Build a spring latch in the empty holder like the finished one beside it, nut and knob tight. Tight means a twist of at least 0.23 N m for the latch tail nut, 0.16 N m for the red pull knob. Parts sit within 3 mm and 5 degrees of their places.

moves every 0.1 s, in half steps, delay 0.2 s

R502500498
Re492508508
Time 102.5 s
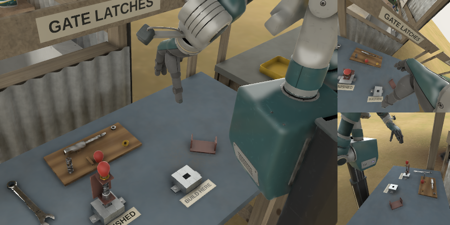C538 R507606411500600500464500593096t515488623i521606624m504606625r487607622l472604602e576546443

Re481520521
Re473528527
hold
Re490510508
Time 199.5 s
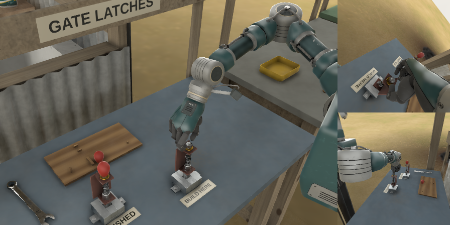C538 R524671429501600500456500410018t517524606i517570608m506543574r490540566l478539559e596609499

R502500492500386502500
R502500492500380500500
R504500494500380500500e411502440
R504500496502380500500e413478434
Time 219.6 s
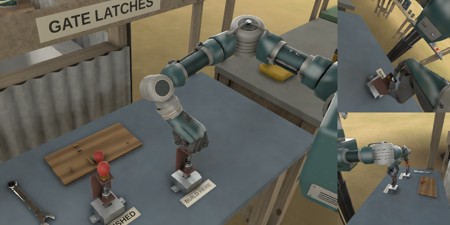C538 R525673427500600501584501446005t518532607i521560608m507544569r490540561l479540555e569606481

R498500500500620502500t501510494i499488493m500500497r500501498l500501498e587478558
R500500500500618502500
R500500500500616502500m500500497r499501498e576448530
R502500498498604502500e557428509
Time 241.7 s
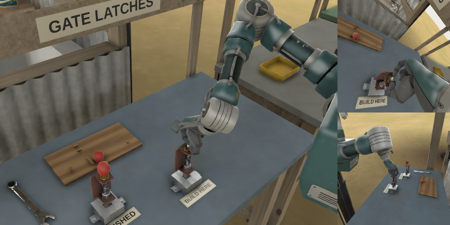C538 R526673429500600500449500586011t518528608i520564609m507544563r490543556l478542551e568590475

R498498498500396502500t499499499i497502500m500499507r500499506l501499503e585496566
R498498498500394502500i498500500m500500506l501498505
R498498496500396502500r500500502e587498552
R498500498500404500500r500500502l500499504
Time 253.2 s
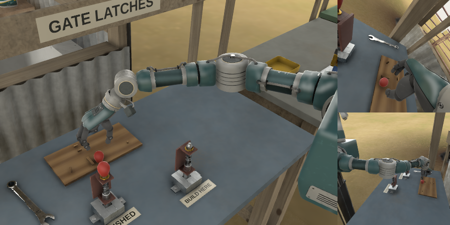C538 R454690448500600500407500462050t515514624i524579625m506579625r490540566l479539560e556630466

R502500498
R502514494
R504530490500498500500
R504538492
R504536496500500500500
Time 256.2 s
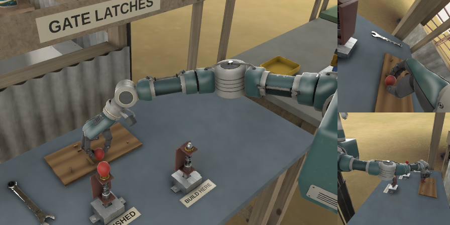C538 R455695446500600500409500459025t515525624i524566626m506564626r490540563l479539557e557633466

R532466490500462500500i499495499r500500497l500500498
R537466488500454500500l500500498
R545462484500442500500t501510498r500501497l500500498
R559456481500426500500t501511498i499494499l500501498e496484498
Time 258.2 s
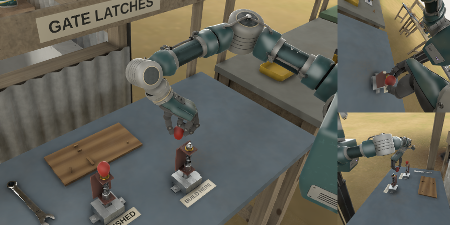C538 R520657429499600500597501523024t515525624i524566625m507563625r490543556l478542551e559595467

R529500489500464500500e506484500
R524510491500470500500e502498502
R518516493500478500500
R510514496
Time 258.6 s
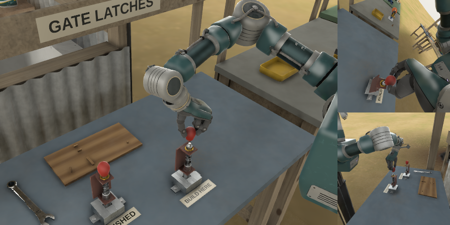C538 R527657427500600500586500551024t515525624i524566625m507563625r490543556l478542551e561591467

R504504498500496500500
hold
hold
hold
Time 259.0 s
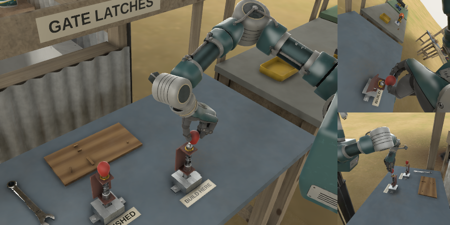C538 R528659427500600499582500558024t515525624i524566625m507563625r490543556l478542551e561591467

R498502498
R494504500
R492506500502500500500
R492506500
R492506500
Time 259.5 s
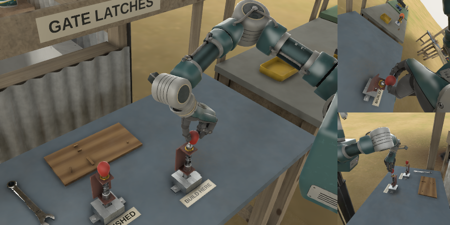C538 R527660427500600500582500557024t515525624i524566625m507563625r490543556l478542551e560592467

R494506500
R498506498
R502504498
R502504498
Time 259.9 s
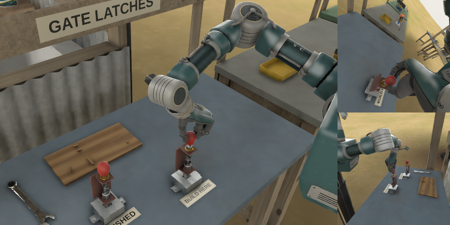C538 R526661428500600500582500557024t515525624i524566625m507563625r490543556l478542551e560593466

R502504498
R500504496
hold
R502502498
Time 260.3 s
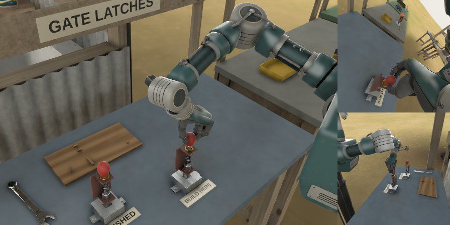C538 R526662428500600500582500557024t515525624i524566625m507563625r490543556l478542551e560594466

R502504498
hold
R500500498
hold
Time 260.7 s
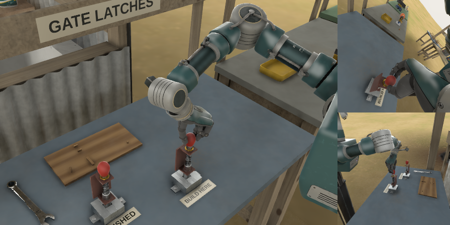C538 R526662428500600500582500557024t515525624i524566625m507563624r490543556l478542551e560594466

Rt503512498m500497500
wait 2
R502500498
Rt502514496i498492498m499495498e498510502
Rt502515496e498526510
Ri498491498e496534510
R502500496500508500500e498530510
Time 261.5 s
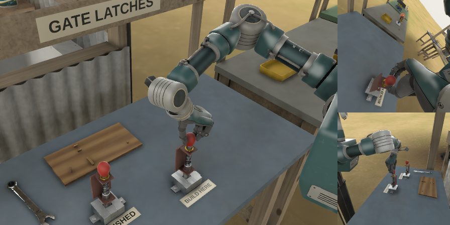C538 R526662428500600500582500558024t515526624i524566625m506563625r490543556l478542551e559596467

R502500496500528500500
R502500496500552500500
R500500496500582500500e511514520
R500500496500604500500
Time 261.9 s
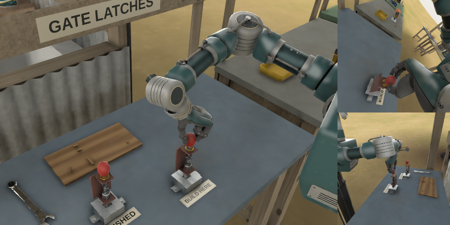C538 R526662428500600500592500540024t515526624i524566625m506563625r490543556l478542551e560601470

R500500496498612500500e532512543
R500500496498612500500e544502550
R500500496500612500500
R500500498500614500500e565500561
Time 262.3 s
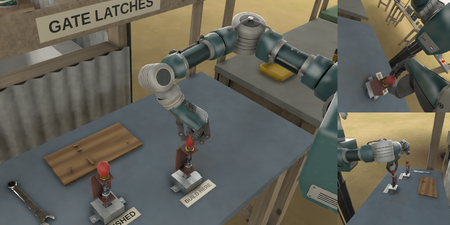C538 R526663427500600500593500463024t514526624i524566625m506563625r490543556l478542551e566603478

R498500498498614500500
R498500498498614502500e583488558
R498500498500614502500
R500500498500612500500e584462538
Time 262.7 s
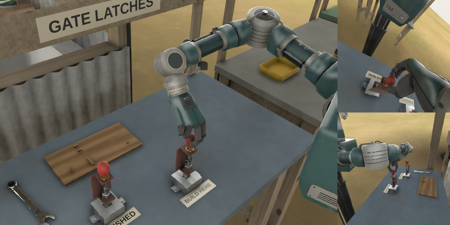C538 R525663427500600500535500406024t514526624i524566625m506563625r490543556l478542551e581602490

R500500498500610500500
R500500500500604502500e564426505
R500500498500588502500
R500500498500574502500
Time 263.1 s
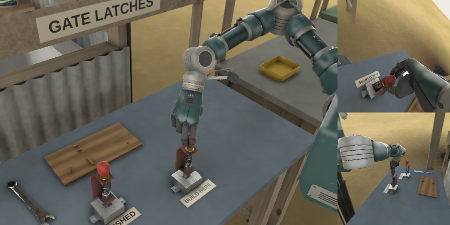C538 R525663428501600500456501410024t514526624i524566625m506563625r490543556l478542551e596590495

R500502496500568500500e503378432
R500500496500554500500
R502500498500536500500
R500500500500526500500e487434431
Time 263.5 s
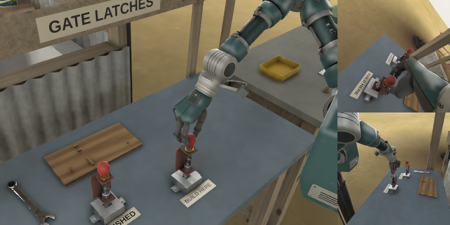C538 R525663428500600500419500441024t514526624i524566625m506563625r490543556l478542551e598567482

R502502500500522500500e487452441
R504502498500520500500e492472462
R504502496500520498500e498496494
R500502498500522500500e503522530
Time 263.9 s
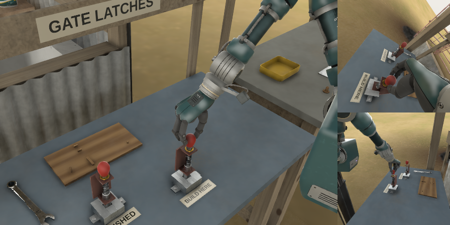C538 R525663428500600500411500455024t514526624i524566625m506563625r490543556l478542551e596556469

R500502498500522500500e506536544
R500500498500522500500
R500500496500522500500
R500502496502528500500
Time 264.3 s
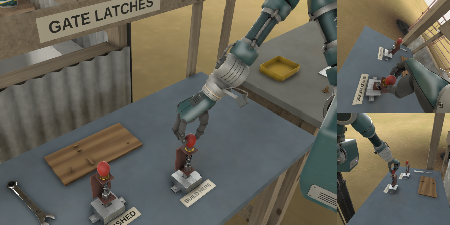C538 R525663428500600499405500469024t514526624i524566625m506563625r490543556l478542551e597560475

R502502498502560498500e480524511
R502502500500594498500e455512486
R502502498500610500500
R502502498502614500500
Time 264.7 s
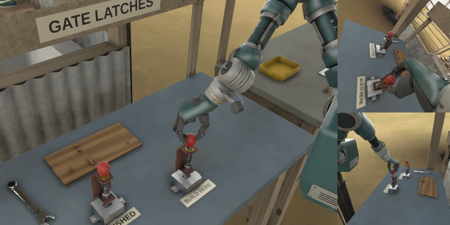C538 R525663429501600499401501511024t514526624i524566625m506563625r490543556l478542551e592564477

R502502498502614500500e416526454
R504502498500614500500e417564482
R504502498500616498500e423562478
R506502498500612496500
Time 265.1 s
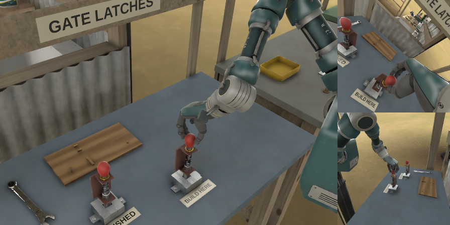C538 R525662428499600499441500581024t514526624i524566625m506563625r490543556l478542551e576569468

R506502492500590498500
R506502492502564498500
R504502496500534498500
R502502498500512498500
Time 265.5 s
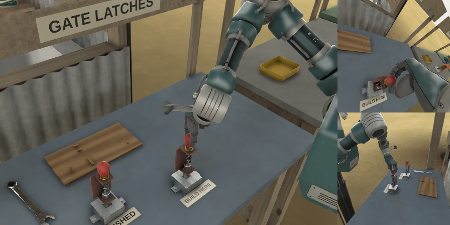C538 R526663428499600500503500600024t514526624i524566625m506563625r490543556l478542551e566575461

hold
hold
Rt503511498i499493498m500496499
R502500496500496498500t501504500i500498500m500499500
R502500496500478498500t500499500i500501500m500501500
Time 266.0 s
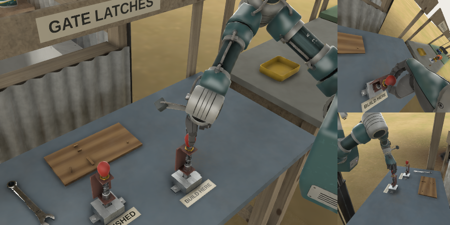C538 R526663428499600500509500600024t514526624i524566625m506563625r490543556l478542551e565575461

R500498496500454500500t500499500i500501500m500501500
R500498498498424500500t499498500i500502500m500502500e533486530
R500498500500400500500t499498500i500502500m500503500
R500498498500390500500t500495500i500506500m500508500r500499501l500499501e563494565
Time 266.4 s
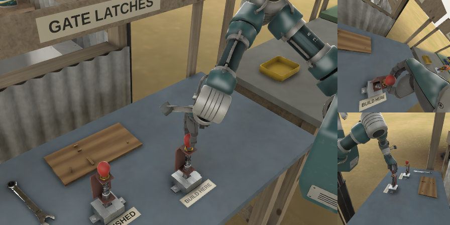C538 R525662428500600500476500597028t515523625i524569626m506565625r490543556l478542551e569574464

R500498496500388500500t500493500i500508500m500511500r500499502
R500498498500388502500t501495500r500498506l501498505e584516582
R500500498500388502500r500499504l501499504
R500498498500394502500r500497504e583524566
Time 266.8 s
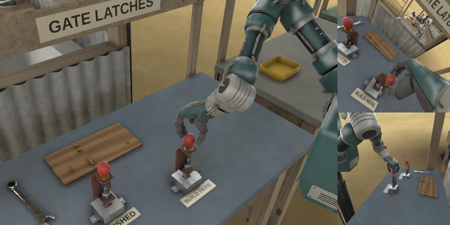C538 R525662428500600500412500548043t514517625i524576626m506575625r490542558l478540552e584574479

R500500496500400500500r500499505l501499503e570508541
R498498496500416500500e549490516
R498498496498434500500l501499503
R498498498498444500500l500500502
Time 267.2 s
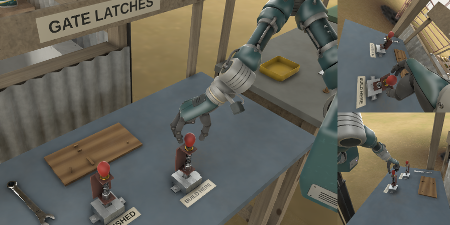C538 R526663428501600501403501478045t515517625i524577626m506577625r490540564l479539557e598576488

R498498500500448502500m501500500r500500501e513520517
R498498500500448502500e510562538
R500500498500442500500e504602552
R500500498500438500500e498614546
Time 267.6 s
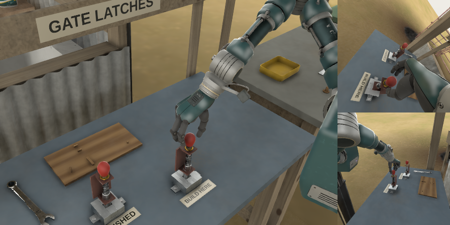C538 R525662428500600500419500442045t515517625i524577626m506577625r490540566l479539559e601580492

R500500496500434500500e485614531
R500500496500420502500e469620515
R502500496500400502500
R502500496500388500500
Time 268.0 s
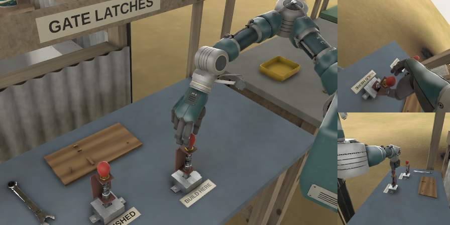C538 R525662428500600500457500410045t515517625i524577626m507577625r490540566l479539559e597605499

R500498494502386500500
R500500494502386502500
R500500496502386502500e417500444
R502500498502386500500e417482436
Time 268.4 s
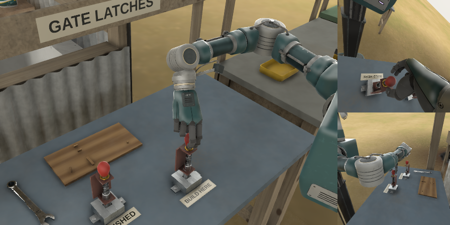C538 R525662428500600500537500407045t515517625i524577626m507577625r490540566l479539559e581615492

R502500498504386500500e427480435
R500500496504386502500e437464435
R500502496504386502500e449434434
R502498498504388502500e461422438
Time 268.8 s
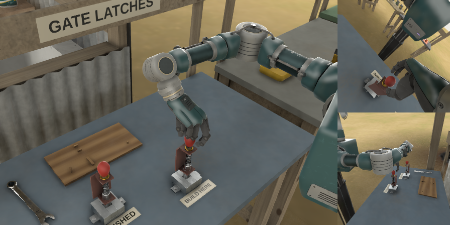C538 R525662428500600499594500466045t515517625i524577626m507577625r490540566l479539559e566611479

R502500498504390502500e473430445
R502500498502406500500e484450459
R500500498502430500500
R500500500500460500500
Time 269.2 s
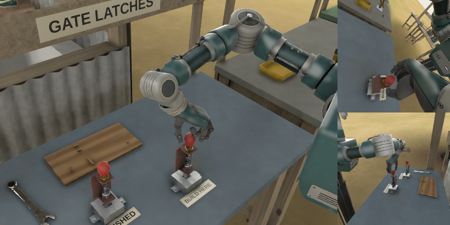C538 R525662428500600500591500542045t515517625i524577626m507577625r490540566l479539559e560596468

hold
hold
hold
hold
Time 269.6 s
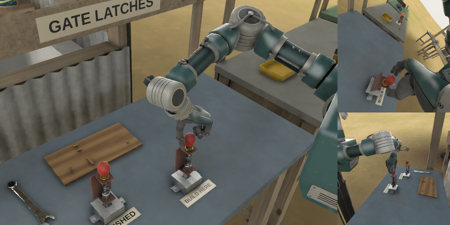C538 R525662428500600500582500557045t515517625i524577626m507577625r490540566l479539559e559596467

Re498508502
Re498524508
Rt500501500i500498500e498526508
R502502498502500500500t500505500i500493500m500495500
R502502498
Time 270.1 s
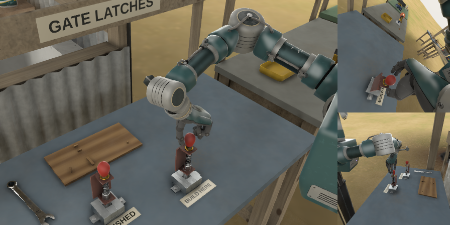C538 R525662428500600499582500557045t515517625i524577626m507577625r490540566l479539559e559599468

R504504498t500505500i500493500m500495500
Rt500505500i500493500m500495500
Rt500504500i500493500m500495500
Rt500505500i500493500m500495500
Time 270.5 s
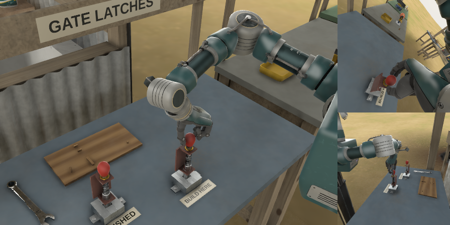C538 R525663428500600500582500557032t515523625i524568626m507570625r490540566l479539559e559599468

Rt500500499i500498499m500495500
Rm500495500
R500500496500514500500m500495500
R502500496500536500500t500507499i499495499m500499499
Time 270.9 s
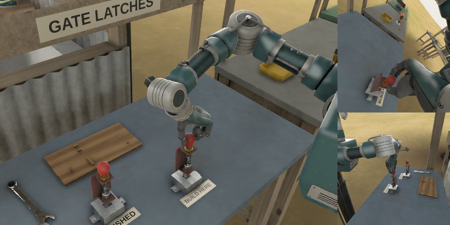C538 R525663428500600500582500557028t515522624i524566626m507565626r490540566l479539559e559599468

R502498496500564500500t501515498i499492499m499497498r500501498l500501498
R502498496500592502500t502518496i499491498m499496497r500500497l501500497
R500498498500608502500t503516497m499495498l501501497e526512537
R502498498498612500500t504516497i498489497m500493498r500500497l501501498
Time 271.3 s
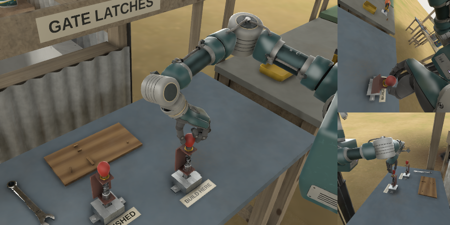C538 R525663428500600501599500516025t513525624i525565626m506564625r490540564l479539557e561602471

R502498498498612500500t504518495i497488496m500493497r500500497l501501498e549502554
R502498498498612500500t504520495i497487496m500492497l500500498
R500498498500614500500t504521494i497486496r500500497l500500498e569496561
R500498498500614502500l500500498
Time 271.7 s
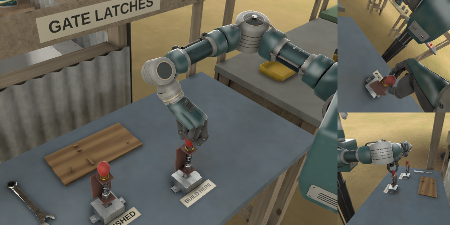C538 R525663428500600501578500438024t514525624i524565626m506563625r490540561l479540555e570603482

R502498498500612502500r500501497l500501498e587482556
R502498498498612502500
R500498498498610502500e584458534
R500498498500606502500t505521494r500501498l500501499
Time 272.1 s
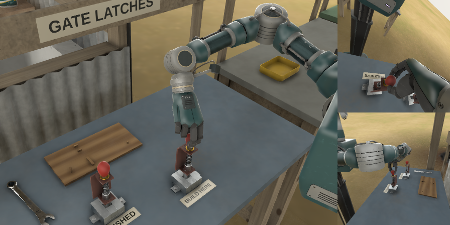C538 R526663428501600501506501400024t514525624i524565626m506563625r490541558l478541552e588600493

R502498496500596502500
R502498496500580502500e535414480
R502500496500568502500r499502499
R502500494502562502500
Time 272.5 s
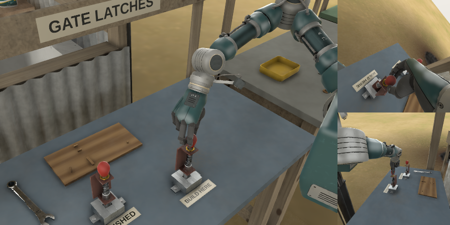C538 R525663428500600500440500420024t514525624i524565626m506563625r490542556l478542551e599585494

R502500494502550500500
R502500496500534500500
R502500500500526500500e485434427
R504502498500522498500
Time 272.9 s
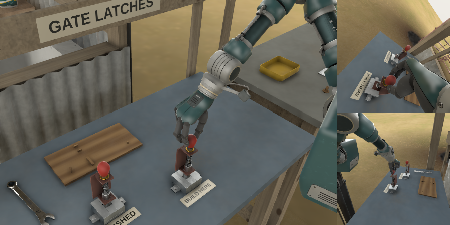C538 R525663428499600500416500446024t514525624i524565626m506563625r489543556l478542551e597561476

R504500496500522498500
R502500498500524500500
R500500500500524500500
R500500498500524500500
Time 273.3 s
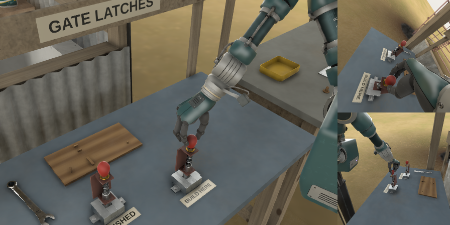C538 R526663428500600500408500461024t515525624i524565626m506563625r489543556l478542551e597561476

R500500494502524500500
R502500496502526500500
R502500496500552500500
R502500498500584500500e459514488
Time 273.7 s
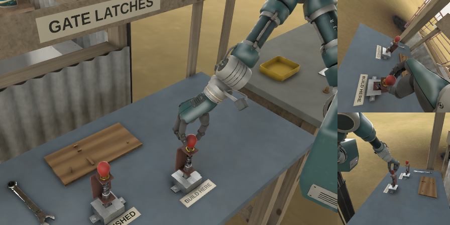C538 R526663428500600501402500478024t515525624i524565626m506563625r489543556l478542551e597566481

R502502496500602500500e434496455
R500502494502610500500
R500500494502612500500e417502434
R502502496500614500500e416540458
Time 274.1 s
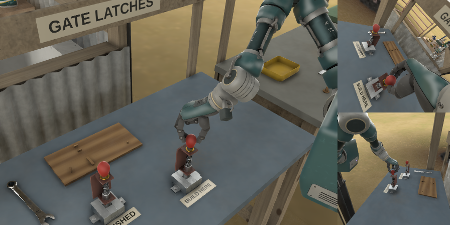C538 R526663428500600500411500545024t515525624i524565626m506563625r489543556l478542551e585566473

R504502498500614500500
R504502498500614498500
R502502494500596498500
R502500494500572498500
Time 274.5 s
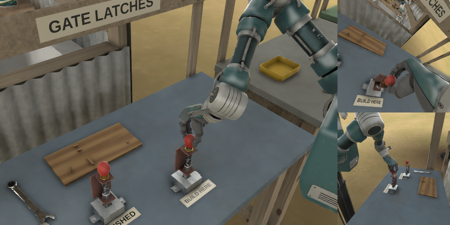C538 R526663428499600500474500596024t515525624i524565626m506563625r489543556l478542551e569573464

R502500496500544498500
hold
hold
R502500498t503519495i498486496m500493498
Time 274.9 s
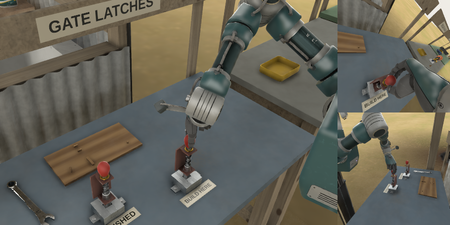C538 R526663428500600501509500600024t515525624i524565626m506563625r489543556l478542551e565575460

R500500498500496498500t501508498i499494498m500497499
R500498500500478500500t500499500i500501500m500501500
R500498500500454500500
R502496500500424500500t499499500i500502500m500502500
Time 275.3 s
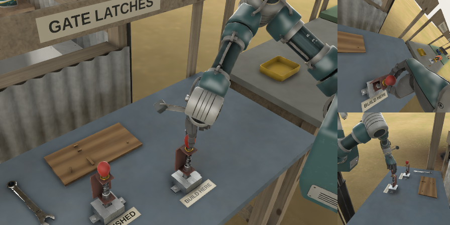C538 R525663428500600500502500600025t515524624i524566626m506563625r489543556l478542551e565575460

R502496500500400500500t499498500i500502500m500503500e550486552
R502498500500390500500t500496500i500503500m500504500
R500500498500388500500t500492500i499511499m500511500r500498504l501498503e574504577
R500500498500388500500t500494500m500510500r500499503l500499503
